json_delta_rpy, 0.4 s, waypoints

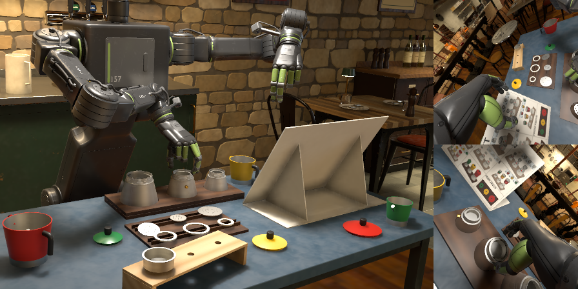R 290 73 101, 3 1 -100, 94 33 3, 69, tips 15 5 124, 24 89 126, 6 89 125, -9 40 66, -22 39 59. L 471 254 332, -1 0 -100, -64 77 1, 63, tips 15 -7 125, 24 -86 125, 7 -86 125, -10 -40 66, -22 -39 60. Base. Camera 1501 -795 567, -75 61 -26, 62 78 6

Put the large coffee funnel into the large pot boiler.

{"right": {"position": {"x": 108.1, "y": -90.2, "z": 10.8}, "rotation": {"roll": 0.0, "pitch": 0.1, "yaw": -2.5}, "grip": 0.77, "thumb": {"thumb_x": 0.0, "thumb_y": -3.0, "thumb_z": 0.0}, "index": {"index_x": 0.0, "index_y": 3.0, "index_z": 0.0}, "middle": {"middle_x": 0.0, "middle_y": 2.0, "middle_z": 0.0}, "ring": {"ring_x": 0.0, "ring_y": 0.1, "ring_z": -0.8}, "little": {"little_x": 0.3, "little_y": 0.1, "little_z": -0.8}}, "left": {"position": {"x": 0.2, "y": -0.4, "z": 0.0}, "thumb": {"thumb_x": 0.1, "thumb_y": 0.2, "thumb_z": 0.0}, "index": {"index_x": 0.0, "index_y": -0.6, "index_z": 0.0}, "middle": {"middle_x": 0.0, "middle_y": 0.1, "middle_z": 0.0}, "ring": {"ring_x": 0.0, "ring_y": 0.1, "ring_z": -0.1}, "little": {"little_x": 0.6, "little_y": -0.2, "little_z": -0.5}}, "base": {"forward": 0.0, "left": -0.1, "turn_left": 0.0}}
